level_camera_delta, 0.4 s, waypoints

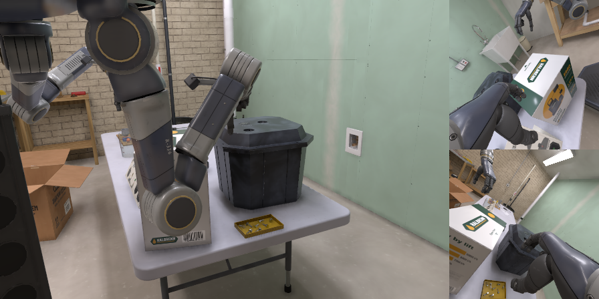R 5 172 869, -3 91 42, -5 -42 91, 67, tips 15 6 125, 24 88 125, 7 87 125, -10 40 66, -21 39 59. L -345 173 1167, 0 100 0, -95 0 31, 74, tips 15 -3 124, 23 -91 125, 7 -92 125, -10 -40 66, -22 -39 60. Base. Camera 1107, -1 28 96, 100 4 0

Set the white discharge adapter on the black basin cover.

R500500500500500500501t501499499i500500501m499500500r500500500l500500500 L500500500500500500501t500500500i500500500m500500500r500500500l500500500 B469607398
